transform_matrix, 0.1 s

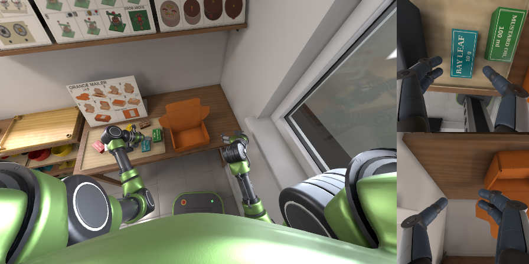R 465 -198 992, 70 13 -70, -26 96 -8, 55, tips 0 -37 145, 12 35 146, -12 35 147. L 477 343 887, 20 4 -98, 21 -98 0, 72, tips 0 45 145, 12 -44 146, -12 -44 147. Base. Head -2 60. Camera 99 -2 1665, 50 -2 -87, -3 -100 0
right matrix: -0.667 -0.264 0.697 0.465 -0.243 0.961 0.132 -0.198 -0.705 -0.082 -0.705 0.992; gripper: 0.055; thumb: 0.000 -0.037 0.145; index: 0.012 0.035 0.146; middle: -0.012 0.035 0.147
left matrix: 0.956 0.212 0.203 0.477 0.208 -0.977 0.042 0.343 0.208 0.002 -0.978 0.887; gripper: 0.072; thumb: 0.000 0.045 0.145; index: 0.012 -0.044 0.146; middle: -0.012 -0.044 0.147
base: 0.000 0.000 0.000
head: -0.035 1.046

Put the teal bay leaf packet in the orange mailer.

right matrix: -0.666 -0.264 0.697 0.465 -0.243 0.961 0.132 -0.198 -0.705 -0.081 -0.705 0.992; middle: -0.012 0.036 0.147
left matrix: 0.956 0.213 0.203 0.477 0.209 -0.977 0.042 0.343 0.208 0.002 -0.978 0.875; gripper: 0.073; middle: -0.012 -0.045 0.146
head: -0.037 1.044
